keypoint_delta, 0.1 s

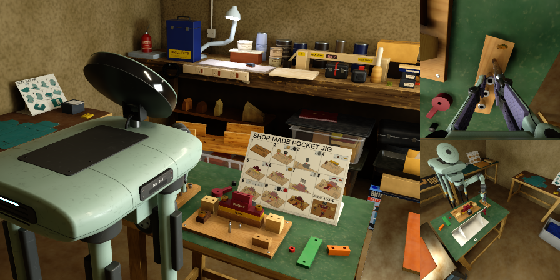R -107 790 1470, 0 100 0, -97 0 23, 16. Base. Camera 1691, 1 36 93, 100 -2 0

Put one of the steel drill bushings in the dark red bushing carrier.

R506480504483500501515500493 B500500500
